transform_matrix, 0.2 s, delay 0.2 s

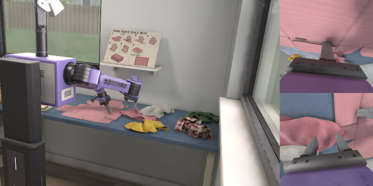R 583 -326 57, 7 13 -99, -6 99 13, 60. L 529 -195 18, 2 -49 -87, 100 3 1, 0. Base. Camera -1036 -935 629, 92 30 -25, 33 -94 7
right matrix: -0.996 -0.058 0.066 0.583 -0.049 0.990 0.131 -0.326 -0.073 0.127 -0.989 0.057; gripper: 0.060
left matrix: -0.023 0.999 0.024 0.529 0.869 0.032 -0.493 -0.195 -0.494 0.009 -0.870 0.018; gripper: 0.000
base: 0.000 0.000 0.000

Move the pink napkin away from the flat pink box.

right matrix: -0.999 -0.047 -0.002 0.586 -0.047 0.999 0.000 -0.326 0.002 0.000 -1.000 0.024
left matrix: -0.024 0.999 0.021 0.529 0.872 0.031 -0.488 -0.195 -0.488 0.006 -0.873 0.012
